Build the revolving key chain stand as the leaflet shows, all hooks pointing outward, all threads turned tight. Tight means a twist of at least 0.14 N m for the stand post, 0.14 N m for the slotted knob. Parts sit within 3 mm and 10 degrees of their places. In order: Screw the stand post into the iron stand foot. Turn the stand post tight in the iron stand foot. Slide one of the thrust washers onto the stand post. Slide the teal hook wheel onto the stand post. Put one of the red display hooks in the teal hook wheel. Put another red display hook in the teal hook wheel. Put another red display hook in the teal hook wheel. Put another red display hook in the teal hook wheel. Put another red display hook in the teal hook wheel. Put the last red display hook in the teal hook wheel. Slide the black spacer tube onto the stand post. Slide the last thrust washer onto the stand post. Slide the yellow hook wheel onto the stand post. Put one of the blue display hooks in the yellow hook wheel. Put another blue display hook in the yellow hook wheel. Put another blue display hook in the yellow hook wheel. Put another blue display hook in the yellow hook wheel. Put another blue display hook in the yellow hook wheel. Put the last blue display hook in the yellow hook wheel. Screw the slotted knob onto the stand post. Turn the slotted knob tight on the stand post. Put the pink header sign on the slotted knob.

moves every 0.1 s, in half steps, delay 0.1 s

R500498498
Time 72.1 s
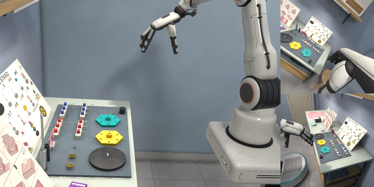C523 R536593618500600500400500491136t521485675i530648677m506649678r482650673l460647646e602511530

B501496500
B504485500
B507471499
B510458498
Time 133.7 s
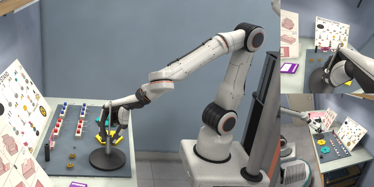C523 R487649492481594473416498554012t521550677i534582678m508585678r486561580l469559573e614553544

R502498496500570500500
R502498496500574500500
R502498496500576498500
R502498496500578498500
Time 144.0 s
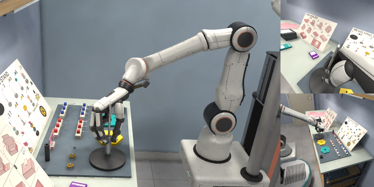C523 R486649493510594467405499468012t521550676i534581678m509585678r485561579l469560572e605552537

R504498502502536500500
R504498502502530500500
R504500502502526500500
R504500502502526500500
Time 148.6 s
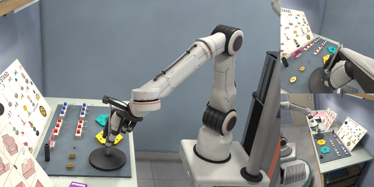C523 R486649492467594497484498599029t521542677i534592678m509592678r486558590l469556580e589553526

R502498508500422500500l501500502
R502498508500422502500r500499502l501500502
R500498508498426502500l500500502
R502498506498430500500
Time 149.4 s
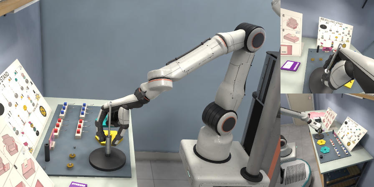C523 R486649492485595472410499543029t521541677i534592678m509592678r486557594l470556584e615553543

R500498504498470502500
R500498504498470500500
R498498504500472500500
R498500502500474502500
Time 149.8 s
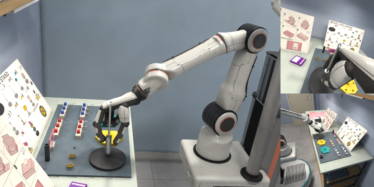C523 R487649493493595468402499519029t521541677i534592678m509592678r486557594l470555585e617553542

R500500502498474502500
R500498502498474500500
R498498502500472500500
R498498502500468500500
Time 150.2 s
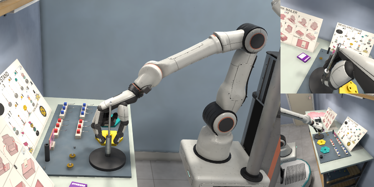C523 R487649493499595467400498499029t521541677i534592678m509592678r486557594l470555585e614553539

R498500502498466500500
R496498502498464500500
R498498500500462500500
R498498500500452502500
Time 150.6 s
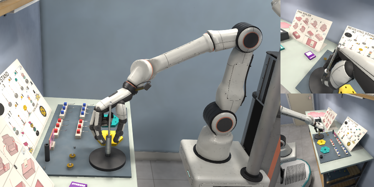C523 R486649493507594468403499474029t521541677i534592678m509592678r486557594l470555585e608552537

R496500500498440500500
R494500500498432498500
R494502500500426498500
R496502500500426500500
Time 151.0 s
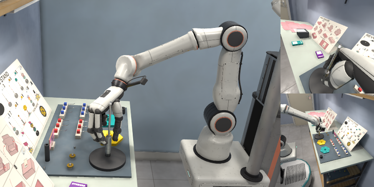C523 R486649493519595474423498436029t521541677i534592678m509592678r486557594l470555585e592552536

R498500498498424498500
R498500498498428498500
R498502498500440498500
R500502498500454496500
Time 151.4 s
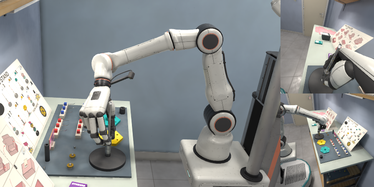C523 R486649493529595486462498407029t521541677i534592678m509592678r486557594l470555585e571557536

R502500500500464496500
R502500500502478498500
R502500500502492498500
hold
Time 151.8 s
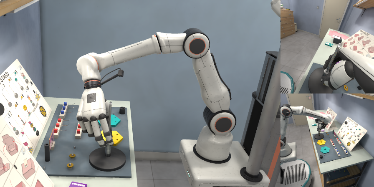C523 R485649493532595496495498400029t521541677i534592678m509592678r486557594l470555585e561561534

hold
R504498502500500500500
hold
Rt500506500i500494500m500494500
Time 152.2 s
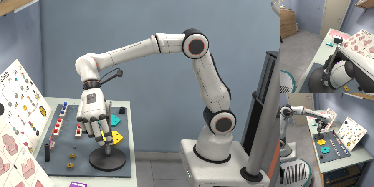C523 R485649493533594497495498400029t521541677i534592678m509592678r486557594l470555585e560562534

R502498502
Rt500506500i500494500m500494500
Rt500505500i500494500m500494500
Rt500505500i500494500m500498500
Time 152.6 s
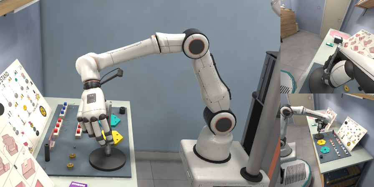C523 R486649493533594497496498400018t521547677i534586678m509587678r486557594l470555585e560562534

Rt500500499i500494499m500500499
Rt500503499i499498499m500497499
Rt501514496i498494498m500491497r500501498l500500498
Rt502524492i497490496m499487495r500500496l501500496
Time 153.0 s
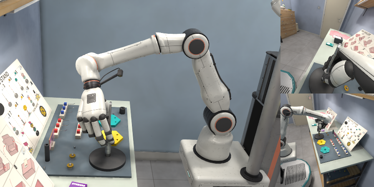C523 R486649493533594497496498400015t521548677i534582679m509586678r486557594l470555585e560562534

Rt502525492i498489496m499487495r500500496
Rm499487494r500500496l501501496
Rr500500496l501501496
Rr500500496
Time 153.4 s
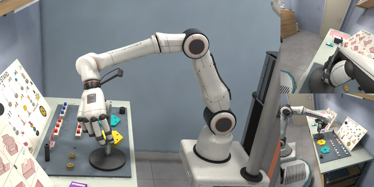C523 R486649493533594497496498400011t521550677i534581678m509584678r486557590l470556581e560562534

Rr500501496l500501497
Rr500501496l500501497
hold
R502498502500506500500t502523492r500501496l500501497
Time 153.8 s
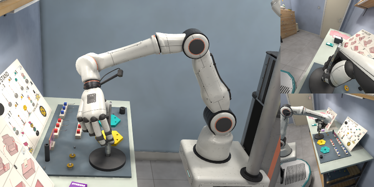C523 R486649493533594497496498400011t521550677i534581678m509584678r486557585l470557576e560562534

R502498502500516500500
R502498504500530500500
R504498504500542502500t502524491i498489496r499502498l500501499
R504498504500556502500t503526491i497488496m499486494l500501499
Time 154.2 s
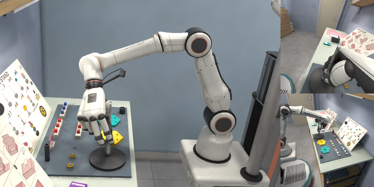C523 R486649493533594493484499401011t521550677i534581678m509584678r486558581l469558573e564560535

R506498504500568502500t503529489i497487495m499485493r499502499
R506498504500576502500t503532487i497486494m499483492r500502499
R508498504500580502500i497485494
R508498504500576502500
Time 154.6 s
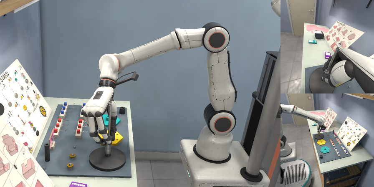C523 R486649493528594481446499416011t521550677i534581678m508584678r486560580l469559572e582554536

R506498502502568502500
R506498502502562502500
R506498502502552502500
R504498500502540502500
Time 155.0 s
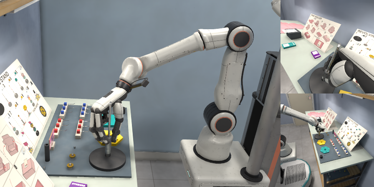C523 R486649493514594469410499457010t521550676i534580678m508584678r486561579l469559572e603552537

R504498500502534500500
R504498502502534500500
R504498502502532500500
R504498502502528500500
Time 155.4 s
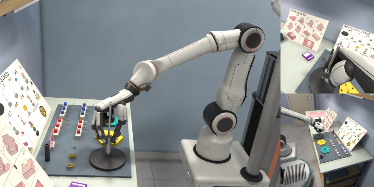C523 R486649493502594467401498490010t521551676i534580678m508584678r486561579l469559572e612552539

R502498502500528500500
R502498502500528498500
R502498502500528498500
R502498502500526500500
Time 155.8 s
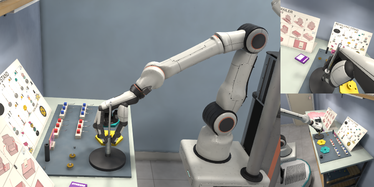C523 R487649492495594468401498510010t519551676i534580678m508585678r486561579l469559572e616553541

R502498502500528500500
R502498502500532498500t507531488
R502498502500534498500
R502498502500536500500
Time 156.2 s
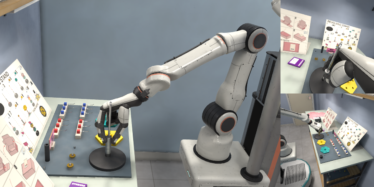C523 R487649492488594469405498531010t517552676i534580678m508586679r486561579l469559572e616553543

R502498502502536500500t509530489m500480491
R502498502502544500500
R502498500500556500500t511530489
R502498500500560500500
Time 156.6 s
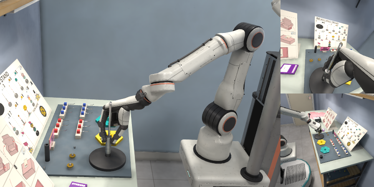C523 R487649492480594474417498556010t516552676i534579677m510587679r486561579l469559572e612553543

R500496500500554498500t513530489m497478490
R502498502500544498500
R502498504498538500500t518530489i497489495m497476488
R502498504498530500500
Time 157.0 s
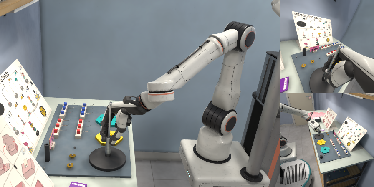C523 R486649491471594484444497583008t512553675i534577677m509587680r486561579l469559572e602552537

R502498504500522498500t521529489
R504498506500514498500t523529489
R504498506
Rt525529489
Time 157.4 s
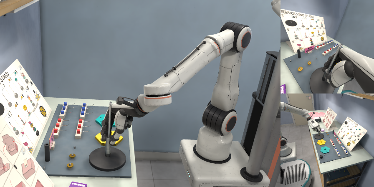C523 R486649491469594488456497590007t511554674i534576677m508588680r486561579l469559572e597552533

hold
Rt521525491i497491496m499478490
Rt510510498i499496499m500491497
Rt500499500i500501500m501500500
Rt500499500m500501500
Rt500498500i500502500m500502500
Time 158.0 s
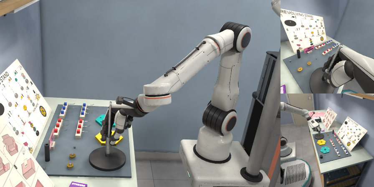C523 R486649491469594488457498590008t510553675i535577677m508589680r486561579l469559572e597552533

Rt501498500i500503500
Rt502496500i500505500m500504499r500500501l500500501
Rt507489501i500514500m500507499r500499502l500499502
Rt509486502i499517500m500508499r500497509l501497507
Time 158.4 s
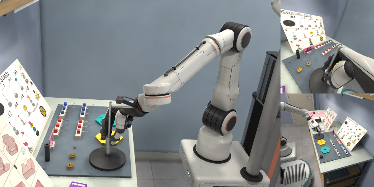C523 R486649492469594488458498591017t511548675i535582677m508592680r486561580l469559573e597552533

Rt508489502i499515501m501504499r500498506l501498505
Rt505495501i499506501r500496506l501498507
Rr500499507l501499506
Ri500498500
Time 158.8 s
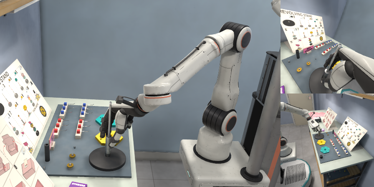C523 R486649492469594488458498591040t520536677i534598678m509598678r486557588l469556580e597552533

R508494504t501500500i500499500
R519488509l500500501
R535486518
R547488525
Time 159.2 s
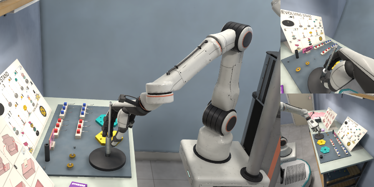C523 R489647493469594488458498591040t521536677i534597678m509597678r486557593l470556584e599552535

R541490523
R523494515
R509498509r500500501
hold
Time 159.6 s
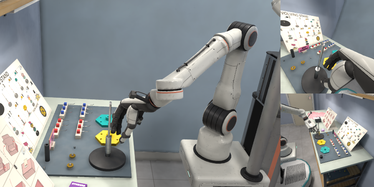C523 R496646497469594488458498591040t521536677i534597678m509597678r486557593l469556584e606552541

hold
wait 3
Rt500497501i499505501m500497498
Rt500483503i497521504m498480484
Rt500468502i493537502m498465458
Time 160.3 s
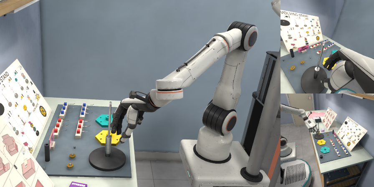C523 R496646497469594488458498591041t521535677i534598678m509597678r486557594l469556584e606552541

Rt500456498i492537498m500470441
Rt500465496i492530494m501489450
Rt500479496i494516495m501498475
Rm501498491
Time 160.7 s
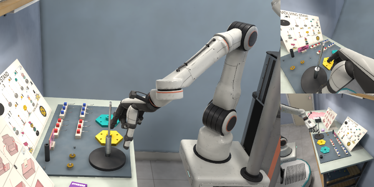C523 R496646497469594488458498591088t521492677i525641679m508562618r486557594l469556584e606552541

Rm501499494
hold
Rm500501497
hold
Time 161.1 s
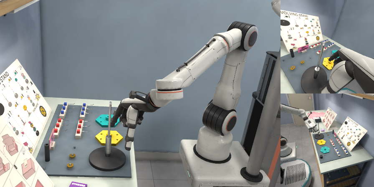C523 R496646497469594488458498591099t521484675i521648676m509561607r486557594l469556584e606552541

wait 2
R500484502t501501501i500495502
R496468500500502498500t501506501i500486502
R492450500t500512502i500482502
R490436497502502498500t500514501
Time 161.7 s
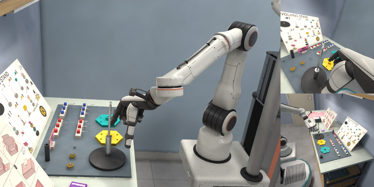C523 R496643497469594488458498591098t521485675i521646677m509562606r486557594l469556584e607552542

R488426497502500496500i500490500
R486428495502500496500i500489500
R482430493502500496500t500504499i500489500
R481430491504498496500t500509500i500489500
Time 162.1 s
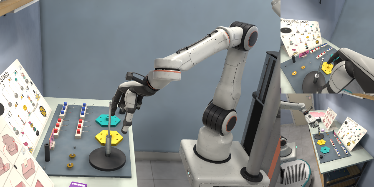C523 R493628496472595490459498591072t522500677i522625678m509562606r486557594l469556584e606552541

R475430490504496496500t500511500i500489493
R469438486502496496500t500510500i500488487
R459448479502490496500t500510500i502488480
R450466473504486494500t500510499i502490485
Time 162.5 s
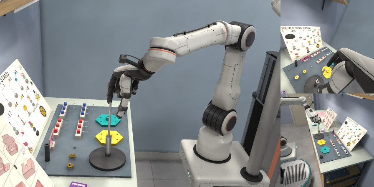C523 R488613494475597492457497590053t522511677i522608671m509562606r486557594l469556584e602552538

R444494468504482496500t500510495i502490492
R444522466502480498500t500510489i500497498
R448536469502480498500t501511481i500496499
R452544471502482498500t501510483
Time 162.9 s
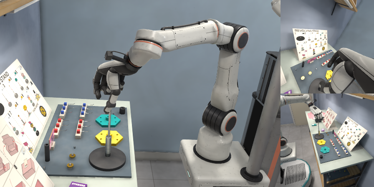C523 R477611487481598492446496584034t522524672i524596657m509562606r486557594l469556584e593552530

R453550475502484500500t501510489i500498500
R457554477502488500500t499501501i500498500
R465558482502494500500t499504502i501492497m500500497r500500497l501500498
R469564486502498500500t501499498i500499500m499500500r499500500l501500500
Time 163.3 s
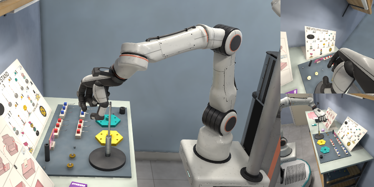C523 R468620482484598493437496578022t523535656i524595656m509562606r486557594l469556584e585554525

R476568493502502500500t502501496i500502500m500500501
R482570499502506498500i499504502m500500502
R488572503t500503499i500501500
R490570503502502498500i500501500
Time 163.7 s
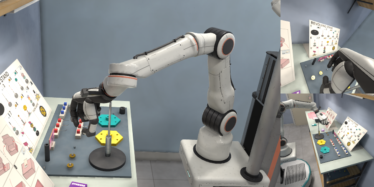C523 R461636479486599495437495578021t524535655i524594656m509562606r485557594l470556584e577557519

R492570505t500503500
R492570505502500498500
R494570508504500498500
R494568508504498498500i500499500
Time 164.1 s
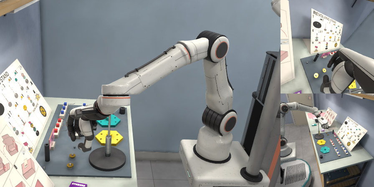C523 R459652479488599497438495578018t524539654i524595656m509562606r485557594l470556584e572559516

R496552506502498498500
R500534506
R502514504
R502504502
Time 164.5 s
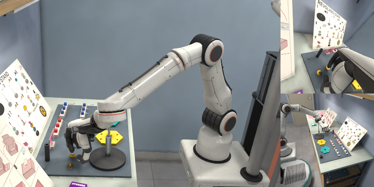C523 R457664480489599499437494577017t524539654i524594656m509562606r485557594l470556584e567562513

R502496500500498500500
hold
R502498502500500500500
R500498500
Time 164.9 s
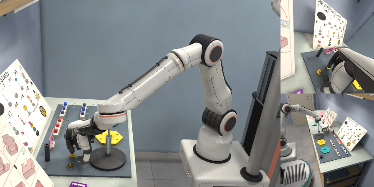C523 R457665480490599499436494577017t524539654i524594656m509562606r485557594l470556584e567562513

R490502493
R483508485
R481522483
R485530485
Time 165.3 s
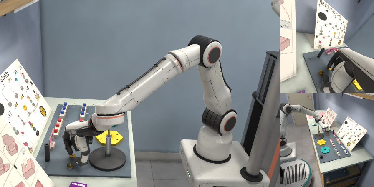C523 R455666479490599499437494577017t524539654i524594656m509562606r485557594l470556584e565563511

R492530494
R498520500
R502510502
hold
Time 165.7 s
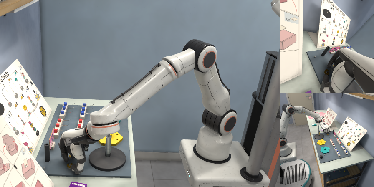C523 R453672476490599500437494577017t524539654i524594656m509562606r485557594l470556584e561566508

hold
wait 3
R502496504
hold
hold
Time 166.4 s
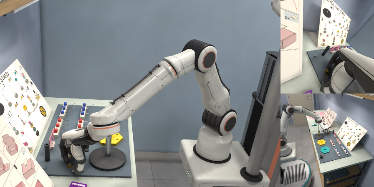C523 R453672477490599499437494577017t524539654i524594656m509562606r485557594l470556584e561566508

hold
Rt500504500i500495500
hold
Rt500504500i500495500
Ri500495500
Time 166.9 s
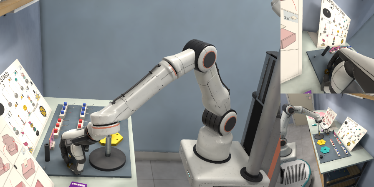C523 R453672477490599499437494577013t524542655i524591656m509561605r485557594l470556584e561566508

Rt500502500i500495500
Rt500502500i500495500
Rt500503500i501495500
Rt500504500i501495500
